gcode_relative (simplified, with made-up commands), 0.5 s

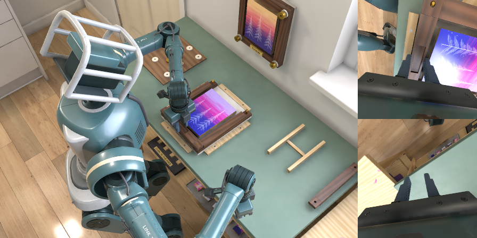R 366 -328 123, -1 1 -100, -2 100 1, 33. L 285 75 55, -1 0 -100, 92 40 -1, 29. Base. Camera 158 -764 1261, 8 58 -81, 97 -24 -7

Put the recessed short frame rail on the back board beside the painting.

T2 G91 G1 X-0.9 Y-0.4 Z-9.4 A0.0 B0.0 C0.0 S20.2
